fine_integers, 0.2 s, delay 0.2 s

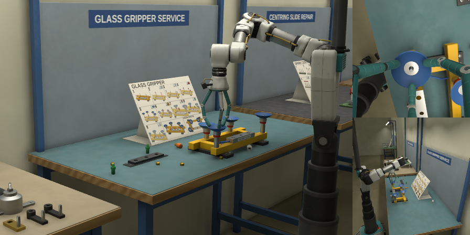R 418 126 140, 0 1 -100, 52 -85 0, 50, tips 0 -31 199, 29 15 199, -26 17 199. Base. Camera -238 2114 618, 38 -90 -21, -92 -39 2
41825,12619,14038,-30171,-8544,-43,5045,0,-3124,19925,2868,1498,19929,-2605,1732,19926,0,0,0

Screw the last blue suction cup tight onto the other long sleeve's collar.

41761,12652,13726,-30420,-7705,78,8535,0,-4931,20124,3857,2958,20129,-4535,1833,20129,-5,-6,2
